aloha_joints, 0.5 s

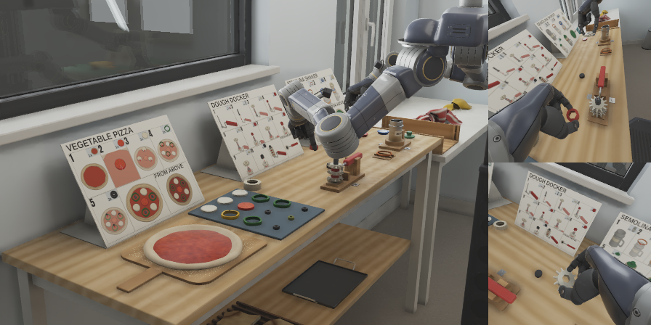R joints 77 65 -87 101 75 -57 18, 493 -255 197, -5 34 -94, 99 14 0, 21, tips 16 21 124, 15 68 126, 6 44 64, -10 41 58, -22 41 52. L joints 56 57 -83 93 86 -68 -16, 452 116 163, -27 -21 -94, -63 78 0, 13, tips 15 -27 125, 15 -66 125, 7 -44 67, -10 -42 60, -22 -40 54. Torso joints 707. Base. Camera -492 1786 713, 56 -77 -31, -81 -59 0
[0.982, 0.999, -1.442, 1.623, 1.506, -1.186, -0.275, 0.13, 0.015, -0.027, 0.125, 0.015, -0.066, 0.125, 0.007, -0.044, 0.067, -0.010, -0.042, 0.060, -0.022, -0.040, 0.054, 1.351, 1.137, -1.514, 1.764, 1.307, -0.992, 0.314, 0.22, 0.016, 0.021, 0.124, 0.015, 0.068, 0.126, 0.006, 0.044, 0.064, -0.010, 0.041, 0.058, -0.022, 0.041, 0.052, 0.707, 0.000, 0.000, 0.000]

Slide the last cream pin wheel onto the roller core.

[0.769, 1.001, -1.434, 1.543, 1.531, -1.180, -0.339, 0.00, 0.016, -0.032, 0.124, 0.016, -0.061, 0.124, 0.007, -0.044, 0.067, -0.010, -0.042, 0.059, -0.021, -0.041, 0.053, 1.352, 1.138, -1.514, 1.765, 1.308, -0.993, 0.315, 0.06, 0.016, 0.028, 0.123, 0.016, 0.059, 0.124, 0.006, 0.045, 0.064, -0.010, 0.041, 0.059, -0.021, 0.041, 0.052, 0.707, 0.000, 0.000, 0.000]
